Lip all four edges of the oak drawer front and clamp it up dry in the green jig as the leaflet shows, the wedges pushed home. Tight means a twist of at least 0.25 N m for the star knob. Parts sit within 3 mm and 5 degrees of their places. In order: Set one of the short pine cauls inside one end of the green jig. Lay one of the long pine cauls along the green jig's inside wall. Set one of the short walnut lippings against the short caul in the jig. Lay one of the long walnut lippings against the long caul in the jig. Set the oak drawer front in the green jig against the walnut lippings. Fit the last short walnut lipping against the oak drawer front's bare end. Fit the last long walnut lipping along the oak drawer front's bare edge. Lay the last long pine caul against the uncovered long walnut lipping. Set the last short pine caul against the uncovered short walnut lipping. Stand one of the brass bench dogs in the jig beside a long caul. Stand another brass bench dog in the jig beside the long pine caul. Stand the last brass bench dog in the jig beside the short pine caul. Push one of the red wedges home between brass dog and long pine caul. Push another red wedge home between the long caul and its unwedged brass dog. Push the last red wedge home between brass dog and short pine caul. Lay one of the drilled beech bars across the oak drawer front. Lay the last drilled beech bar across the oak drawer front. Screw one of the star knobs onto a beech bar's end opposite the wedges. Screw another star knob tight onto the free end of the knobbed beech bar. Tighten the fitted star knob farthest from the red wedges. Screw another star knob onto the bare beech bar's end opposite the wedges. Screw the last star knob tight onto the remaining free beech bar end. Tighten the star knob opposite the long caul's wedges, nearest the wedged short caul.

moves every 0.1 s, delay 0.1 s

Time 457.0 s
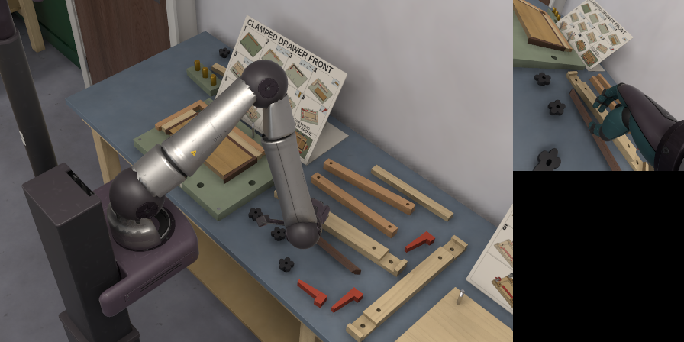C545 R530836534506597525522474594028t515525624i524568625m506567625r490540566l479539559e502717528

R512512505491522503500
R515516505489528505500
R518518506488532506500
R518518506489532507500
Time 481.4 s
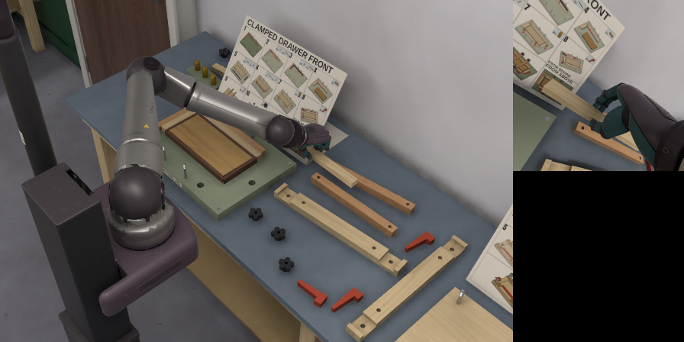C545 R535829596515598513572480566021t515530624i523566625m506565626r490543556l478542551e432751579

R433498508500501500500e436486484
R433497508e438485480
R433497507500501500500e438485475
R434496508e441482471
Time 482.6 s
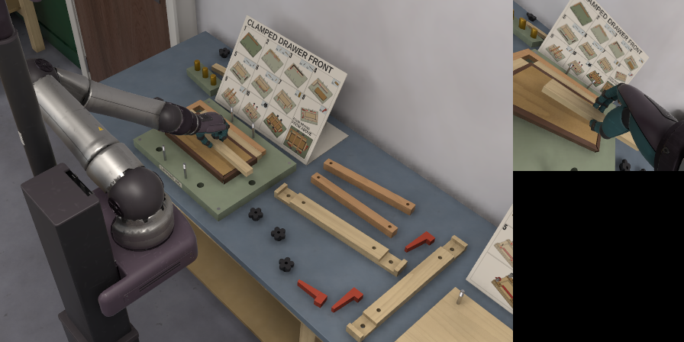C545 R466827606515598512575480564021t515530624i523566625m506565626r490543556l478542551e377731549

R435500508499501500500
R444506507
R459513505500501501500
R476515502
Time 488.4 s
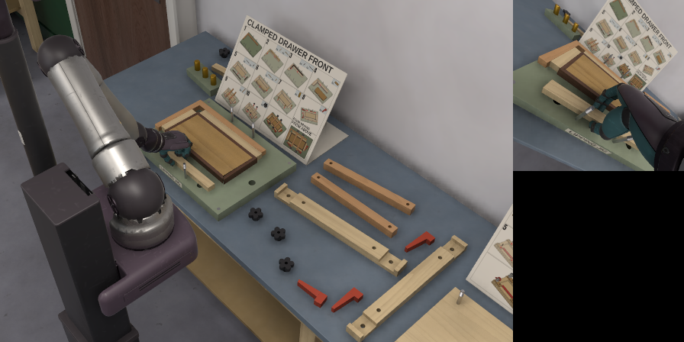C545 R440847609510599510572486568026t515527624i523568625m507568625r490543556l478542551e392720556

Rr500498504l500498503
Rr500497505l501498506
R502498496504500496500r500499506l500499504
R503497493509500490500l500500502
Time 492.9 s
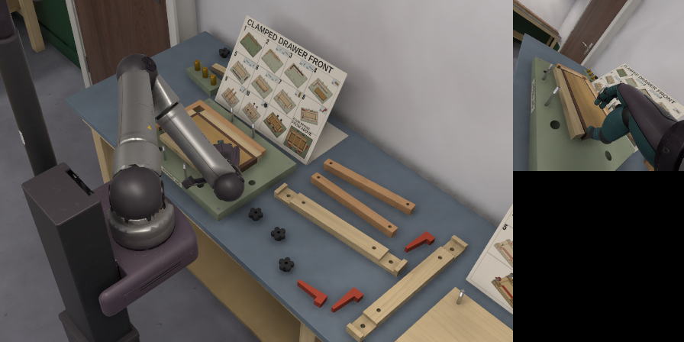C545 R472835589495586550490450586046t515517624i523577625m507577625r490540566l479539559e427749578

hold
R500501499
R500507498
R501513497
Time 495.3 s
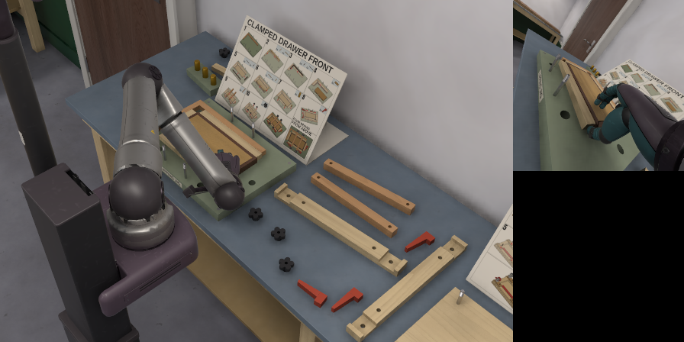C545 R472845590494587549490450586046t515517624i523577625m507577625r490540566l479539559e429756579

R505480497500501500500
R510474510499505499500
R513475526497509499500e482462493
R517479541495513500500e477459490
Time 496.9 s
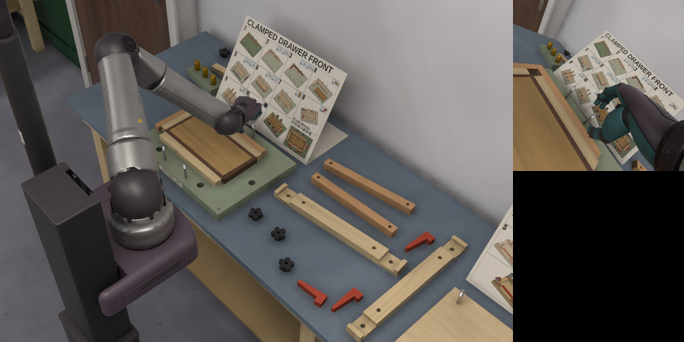C545 R490829628510594533529465589044t515517624i523576625m507576625r490540566l479539559e419729572

B500503500
B502511500
B504522500
B506533500
B507543501
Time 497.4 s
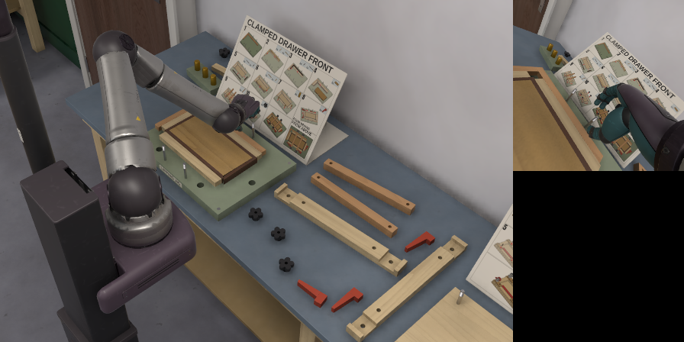C545 R488829632510594534529465589044t515517624i523576625m507576625r490540566l479539559e416729575

B509551501
B510556501
B510559500
B510560500
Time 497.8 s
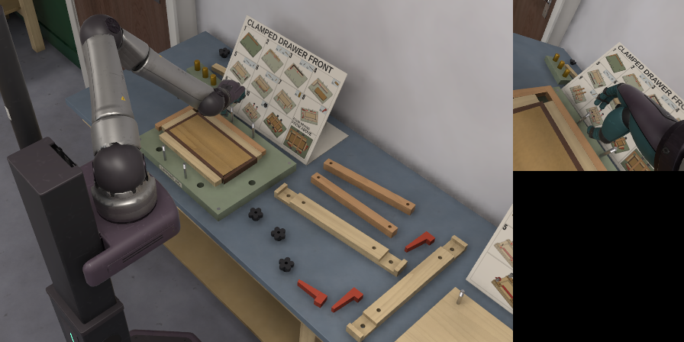C545 R476829650510594534528465589044t515517624i523576625m507576625r490540566l479539559e405729593

B510558500
B509554501
B508549501
B507541500
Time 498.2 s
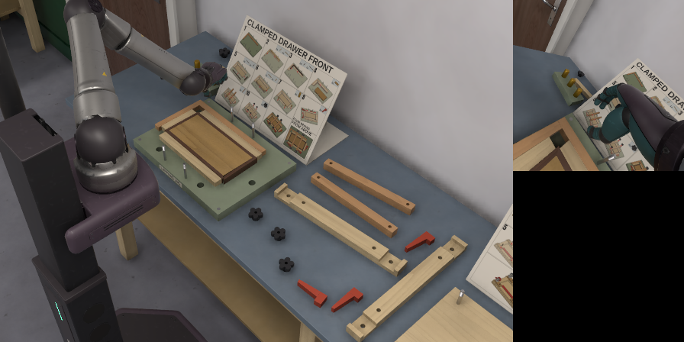C545 R462829672510594533528465589044t515517624i523576625m507576625r490540566l479539559e392729615

B506532500
B504521500
B502510500
hold
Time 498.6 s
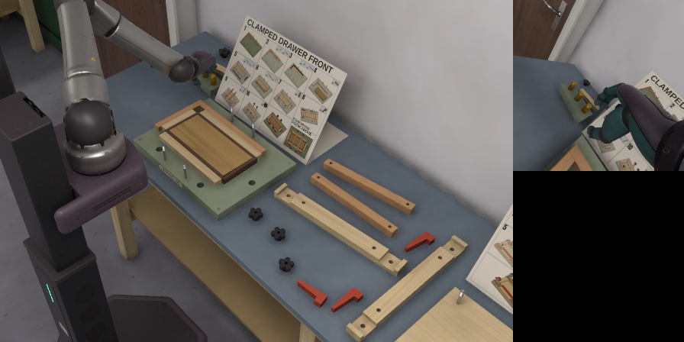C545 R455829685510594533528465589044t515517624i523576625m507576625r490540566l479539559e384729627

hold
hold
hold
hold
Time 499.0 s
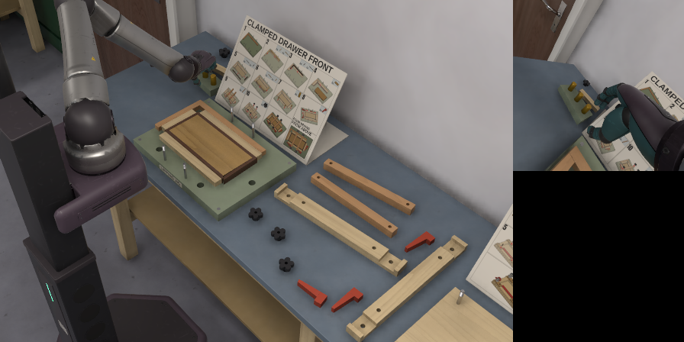C545 R455829684510594534528465589044t515517624i523576625m507576625r490540566l479539559e384729628

hold
hold
R499500511499503500500
R497502525498506501500
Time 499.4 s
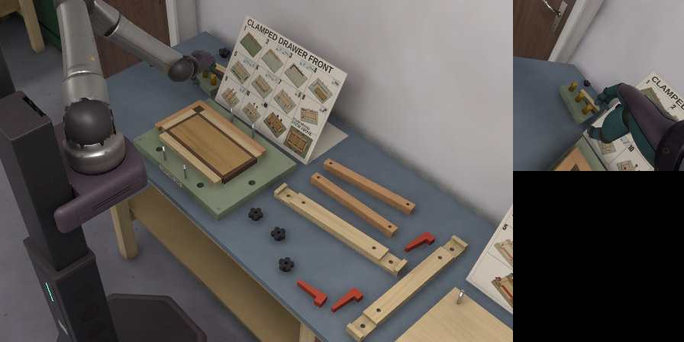C545 R454829685510594534528465589044t515517624i523576625m507576625r490540566l479539559e384729628

R497504542496510502500
R500505552495514502500
R506506558494516502500
R514507558494517502500
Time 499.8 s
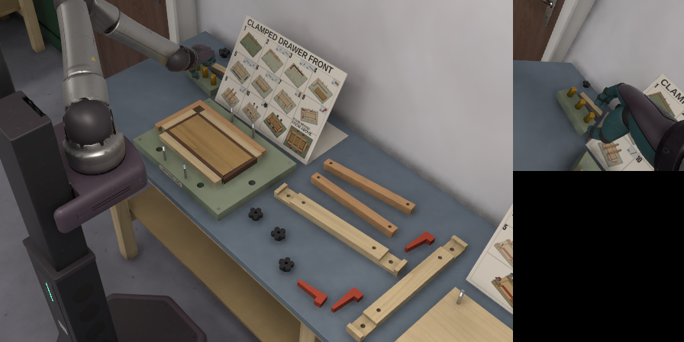C545 R454831697512595529538469587044t515517624i523576625m507576625r490540566l479539559e384729628

R527507551494517503500
R538509543495516503500
R543515533496514503500
R540524525497512502500
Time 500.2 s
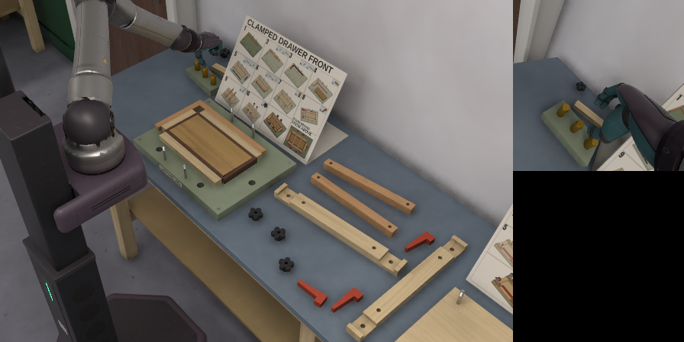C545 R461834716513597519556477580044t515517624i523576625m507576625r490540566l479539559e399732631

R527530515
R515529507500504501500
R505519501
R501509499
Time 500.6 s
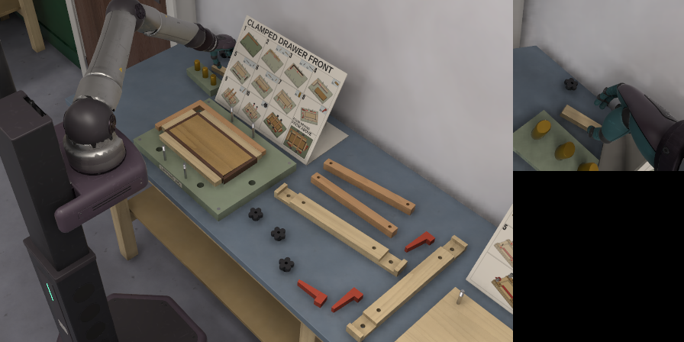C545 R472844723512598514564481574044t515517624i523576625m507576625r490540566l479539559e414743633

hold
hold
hold
hold
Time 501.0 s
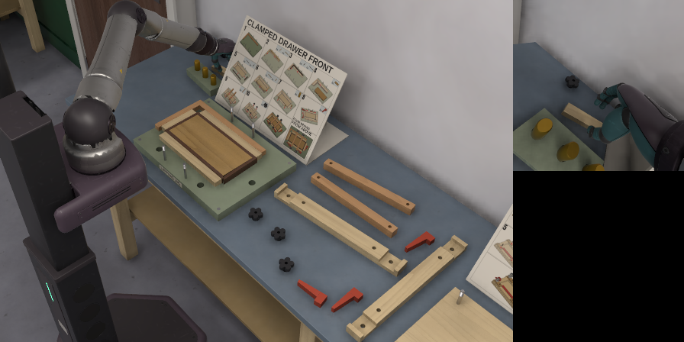C545 R473846723512598515565481574044t515517624i523576625m507576625r490540566l479539559e414746634

hold
R500498498
hold
R501498498
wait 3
R499505500500500499500t500505500i500496500m500495500
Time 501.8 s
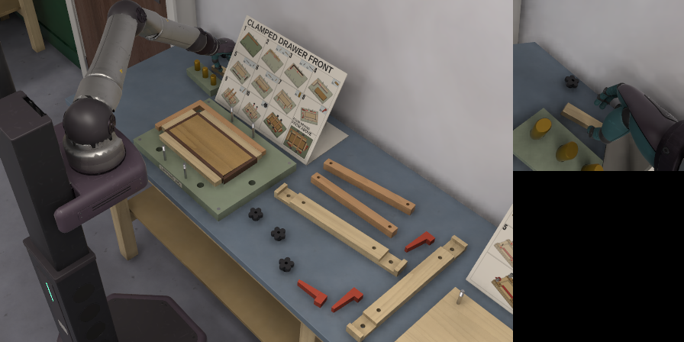C545 R473846723512598515565481574044t515517624i523576625m507576625r490540566l479539559e414746634

R499511501
R498518500t500505500i500496500m500495500
R499519500500500500500t500504500i500496500m500495500
R499518498t500504500i500496500m500495500
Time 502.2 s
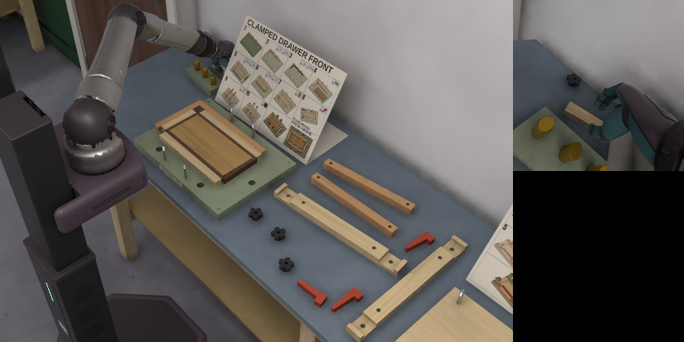C545 R473849723513598514565481574035t515522624i523573625m507571625r490540566l479539559e413749634

R500513499t500504500i500496500m500495500
Rt500505500i500496500m500495500
R500502499500500500500t500505500i500496500m500495500
Rt500500499i500496500m499500500
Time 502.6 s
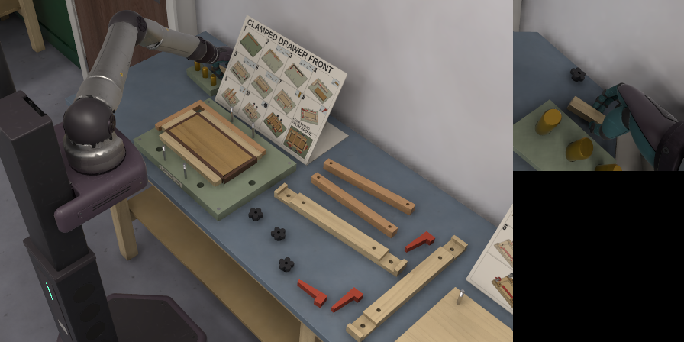C545 R473855723513598514565481574025t515526625i523567625m507565625r490540566l479539559e413754635

Rt500500499i500496500m500500499
Rt500504499i501500500m500497499
Rt501512498i500498499m500493498r500500498l500501499
Rt502518496i499495498m500491497r500500497l501500497
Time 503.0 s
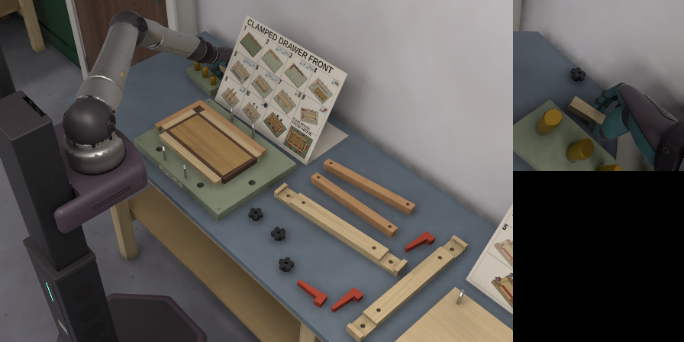C545 R473855723513598514565481574023t515527624i524565625m506565625r490540566l479539559e413754635

Rt502518495i499493498m499490497l501501497
Rm499490496r500500497
R499497499i499493498r500500497l500500498
R498487500r500500497l500500498
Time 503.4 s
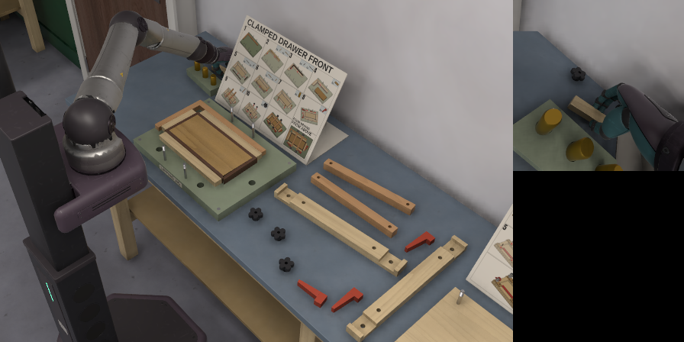C545 R473855723513598514565481574021t515529624i524565625m506564625r490540562l479540556e413754635

R496473502r500500497l500500498
R495458505
R492450504t500517495m500491497r500501497l500501498
R488447497500498500500
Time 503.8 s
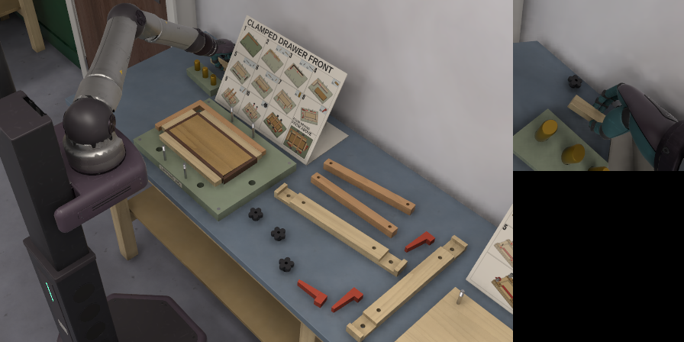C545 R471846724513598514565481574021t516529624i524565625m506564625r490540559l479540554e413748634

R483450487500495500500
R475461472500491500500i499493498r499501499l500501498
R470474459500488500500
R467487448500486500500
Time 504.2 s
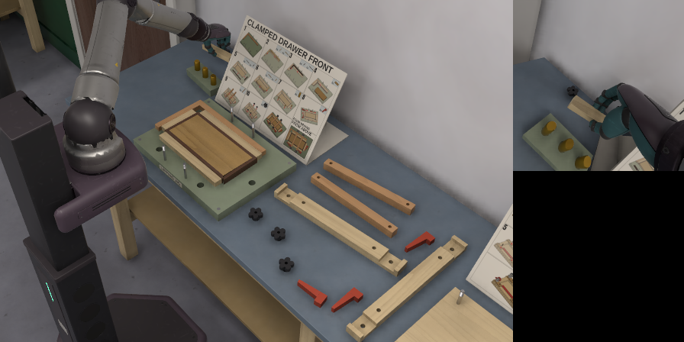C545 R465830719512598515560481578021t515529624i523565625m506564626r490542557l478541551e410731630

R466493443500485500500r500501499e464469486
R468497440499484501500e466476487
R472499438499484501500e473479487
R480500435499483501500e486481487
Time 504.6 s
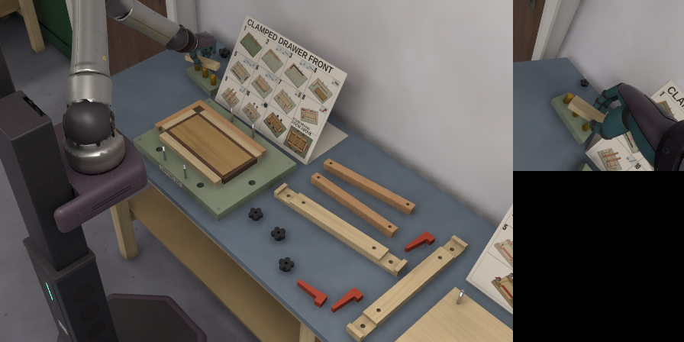C545 R453828701509598517544480588021t515529624i523565625m506564626r490543556l478542551e397719625

R488500434500482500500e499482489
R498499433500481500500e512485491
R505500433500481500500e522488494
R513501433500481501500e531493497
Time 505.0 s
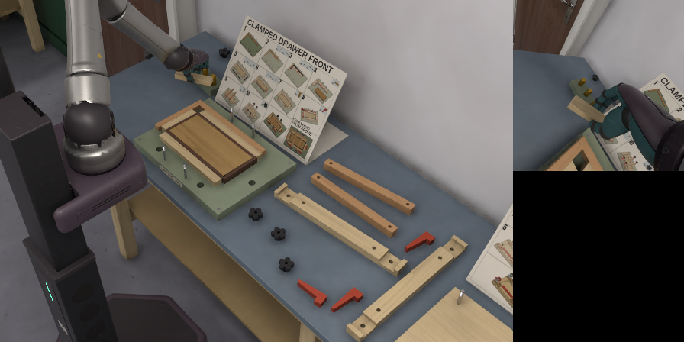C545 R449827678506598519524480595021t515529624i523565625m507564626r490543556l478542551e394713621

R519501435500481501500e538498499
R526501436499481501500e544503501
R530501438499481500500e548508501
R533502438499482500500e551512501
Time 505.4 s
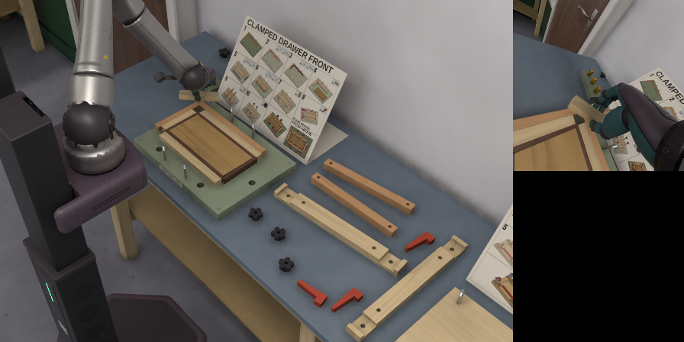C545 R456828656501598519503481598021t515529624i523565625m507564625r490543556l478542551e405711620

R534502439500482501500e552515500
R534501439500482501500e553518498
R534501440500482501500
R534501440500482500500
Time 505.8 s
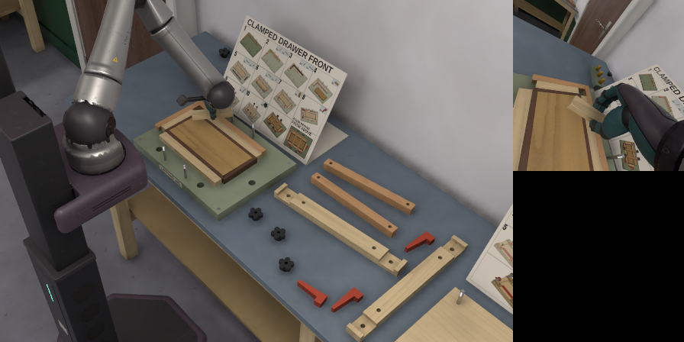C545 R467828636497598519482481596021t515529624i523565625m507564625r490543556l478542551e422715620

R534501440500482500500
R533501440500482500500
R533501440499482501500e548525485
R533501441499482500500e546526482
